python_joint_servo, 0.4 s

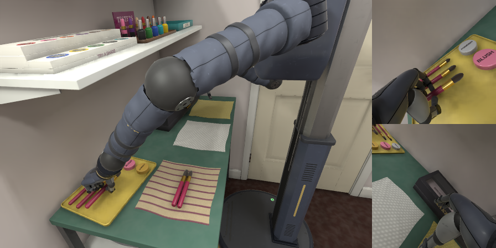R joints -13 16 -8 136 9 -82 9, 384 -192 613, 0 0 -100, 99 16 0, 96, tips 15 -12 123, 21 106 124, 4 106 125, -13 107 122, -28 104 102. L joints 73 45 -127 63 37 -5 73, 614 377 485, 4 0 -100, -99 15 -4, 4, tips 18 -33 106, 18 -59 108, 7 -44 64, -11 -42 57, -22 -41 52. Torso joints 829. Base. Camera 184 770 1021, 24 -83 -50, -97 -25 -6
right.servo_j([-0.229, 0.287, -0.148, 2.365, 0.164, -1.434, 0.163])
right.gripper.move(0.096)
right.move_thumb(0.015, -0.012, 0.123)
right.move_index(0.021, 0.106, 0.124)
right.move_middle(0.004, 0.106, 0.125)
right.move_ring(-0.013, 0.107, 0.122)
right.move_little(-0.028, 0.104, 0.102)
left.servo_j([1.276, 0.782, -2.223, 1.097, 0.640, -0.090, 1.269])
left.gripper.move(0.004)
left.move_thumb(0.018, -0.033, 0.106)
left.move_index(0.018, -0.059, 0.108)
left.move_middle(0.007, -0.044, 0.064)
left.move_ring(-0.011, -0.042, 0.057)
left.move_little(-0.022, -0.041, 0.052)
torso.move(0.829)
base.move(0.000, 0.000, 0.000)

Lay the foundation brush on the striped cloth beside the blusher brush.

right.servo_j([-0.229, 0.287, -0.148, 2.366, 0.163, -1.434, 0.163])
left.servo_j([1.157, 0.944, -1.961, 1.320, 0.444, -0.253, 1.275])
left.gripper.move(0.000)
left.move_thumb(0.018, -0.035, 0.105)
left.move_index(0.019, -0.056, 0.106)
left.move_little(-0.021, -0.041, 0.052)
